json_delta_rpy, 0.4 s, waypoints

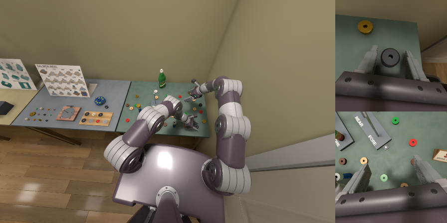R 617 -48 188, 20 54 -82, 94 -33 1, 94. L 434 -160 23, 0 -75 -66, -100 0 -1, 56. Base. Camera 11 12 908, 51 10 -86, 18 -98 0

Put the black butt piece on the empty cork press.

{"right": {"position": {"x": 0.2, "y": 0.0, "z": -0.1}}, "left": {"position": {"x": 0.1, "y": -0.7, "z": 0.0}, "grip": 0.37}}
